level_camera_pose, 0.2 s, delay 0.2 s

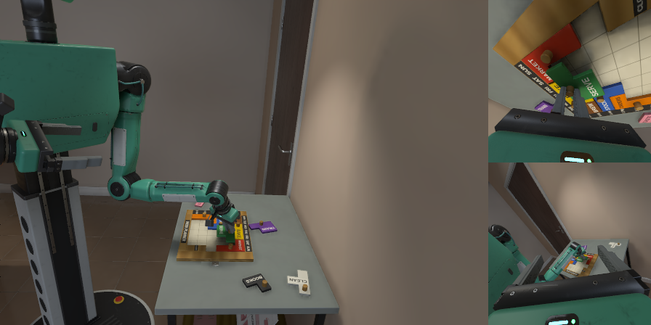R -323 208 586, 67 17 72, 66 30 -69, 110. L -8 671 1001, 26 92 30, -79 2 61, 15. Base. Camera 727, 3 36 93, 100 -7 0
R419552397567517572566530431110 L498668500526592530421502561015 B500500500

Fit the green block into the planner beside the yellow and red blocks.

L498670501524592531420500560001
